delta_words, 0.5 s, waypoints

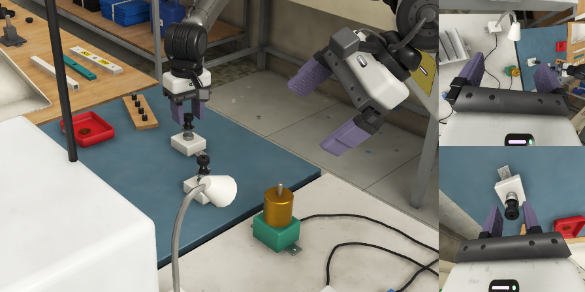R -65 601 1120, 0 100 0, -85 0 -53, 40. L 129 338 634, -68 73 4, -32 -34 89, 94. Base. Camera 1490, 1 52 85, 100 -1 0

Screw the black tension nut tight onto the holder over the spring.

R up 60 tipaway 0 open 20 L right 0 B500500500
